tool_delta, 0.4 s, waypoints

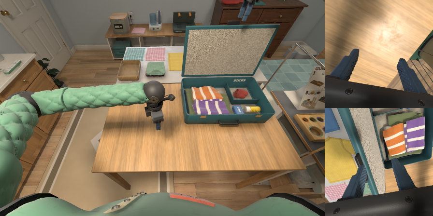R 426 303 850, -7 100 -6, 1 -6 -100, 46. L -40 599 380, -1 100 0, 27 0 -96, 71. Base. Head 0 52. Camera 1620, -1 79 61, 100 2 0

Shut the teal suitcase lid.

R484452498501500500500 L499500500
